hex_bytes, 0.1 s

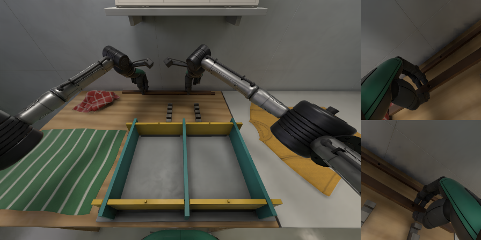R 40 323 528, -4 100 5, 4 -5 100, 12, tips 15 31 125, 24 58 125, 7 58 126, -10 43 56, -22 42 51. L -185 327 538, 3 100 4, -6 4 -100, 12, tips 15 -29 124, 25 -57 125, 7 -56 125, -10 -43 56, -22 -42 51. Base. Head 0 31. Camera 1199, 0 71 70, 100 0 0

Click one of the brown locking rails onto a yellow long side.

7A674A7D37F98007F2FE880080080080080080080080080080080080080080080085A8BF7DE7F78017F0FEC800800800800800800800800800800800800800800800800800800800800
